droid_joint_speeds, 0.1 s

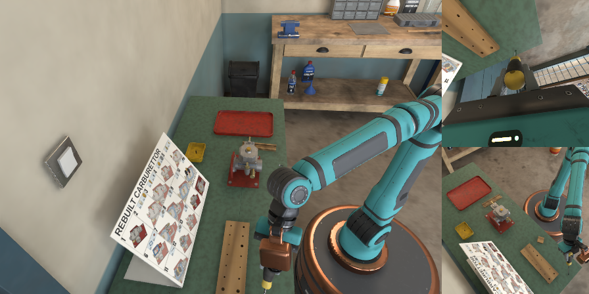R joints -51 -8 108 22 59 -48, 379 506 155, -1 50 -87, -100 -2 0, 31. Camera 338 846 871, 33 -67 -66, -91 -41 -4

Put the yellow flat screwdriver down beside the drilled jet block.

[0.00, 0.00, 0.00, 0.00, 0.00, 0.00, 0.80]
